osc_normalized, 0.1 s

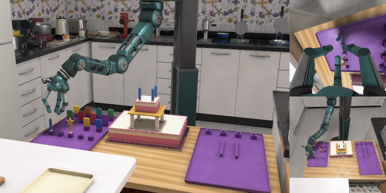R 570 416 125, 19 14 -97, -90 -36 -22, 30, tips 0 -24 152, 20 12 152, -20 12 152. Base. Camera 347 1959 653, -11 -95 -29, -99 12 1

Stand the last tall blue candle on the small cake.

[0.040, -0.009, -0.032, 0.000, 0.000, 0.000, 0.59, 0.000, 0.000, 0.000, 0.000, 0.000, 0.000, 0.000, 0.000, 0.000, 0.000, 0.000, 0.000]
